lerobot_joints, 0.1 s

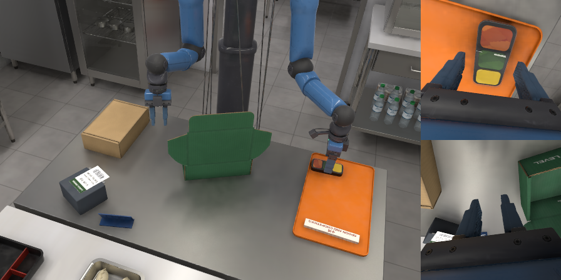R joints 22 -14 128 7 -101 -24, 374 -307 151, 26 2 -96, -7 100 0, 34. L joints 19 6 90 0 -96 55, 451 347 45, -1 -1 -100, -96 27 0, 82. Torso joints 816. Base. Camera 1573 -119 1111, -75 1 -66, -2 100 3
{"right_j1.pos": 22.4, "right_j2.pos": -13.8, "right_j3.pos": 128.1, "right_j4.pos": 7.0, "right_j5.pos": -100.7, "right_j6.pos": -24.0, "right_grip.pos": 36, "left_j1.pos": 19.5, "left_j2.pos": 6.1, "left_j3.pos": 89.8, "left_j4.pos": 0.1, "left_j5.pos": -96.2, "left_j6.pos": 55.1, "left_grip.pos": 87, "t1.pos": 816.0, "forward.pos": 0.0, "left.pos": 0.0, "turn_left.pos": 0.0}

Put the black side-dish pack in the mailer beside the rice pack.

{"right_j1.pos": 22.4, "right_j2.pos": -13.8, "right_j3.pos": 128.2, "right_j4.pos": 7.0, "right_j5.pos": -100.6, "right_j6.pos": -24.0, "right_grip.pos": 36, "left_j1.pos": 19.6, "left_j2.pos": 6.1, "left_j3.pos": 86.0, "left_j4.pos": 0.1, "left_j5.pos": -92.3, "left_j6.pos": 55.0, "left_grip.pos": 87, "t1.pos": 816.1, "forward.pos": 0.0, "left.pos": 0.1, "turn_left.pos": 0.0}
